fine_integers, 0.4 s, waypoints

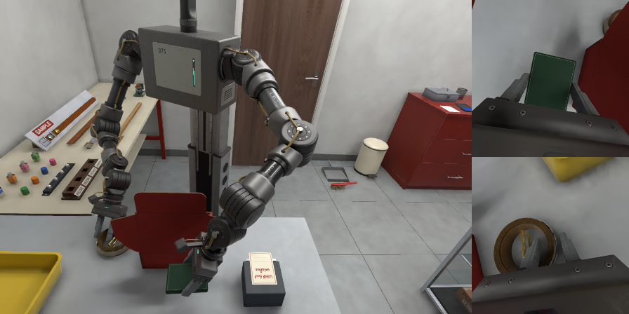R 562 -42 26, 63 13 -77, 21 -98 0, 38. L 607 365 148, 24 -41 -88, -84 -54 2, 81. Base. Camera 940 623 809, -77 -33 -54, -44 90 7
56191,-4216,2613,-28730,-3035,-10428,3800,60651,36462,14824,24800,-13544,6134,8051,0,0,0

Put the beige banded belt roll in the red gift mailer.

56169,-4214,2651,-28680,-3029,-10435,0,60701,36472,14809,24800,-13545,6140,7496,0,0,-3
